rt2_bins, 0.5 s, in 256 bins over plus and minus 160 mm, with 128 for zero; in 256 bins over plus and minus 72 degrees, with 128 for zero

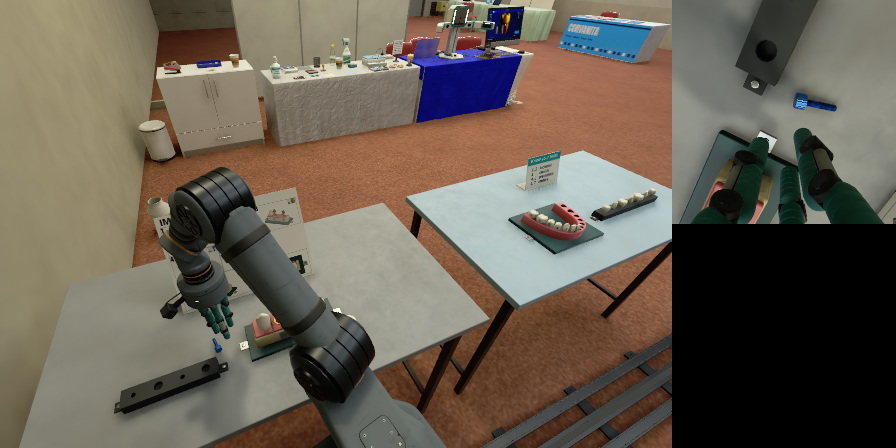R 546 133 87, -8 -2 -100, 50 86 -6, 27. Base. Camera 12 124 813, 65 -41 -64, -53 -85 0

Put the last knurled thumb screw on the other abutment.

0 129 134 109 129 129 135 202 128 128 128
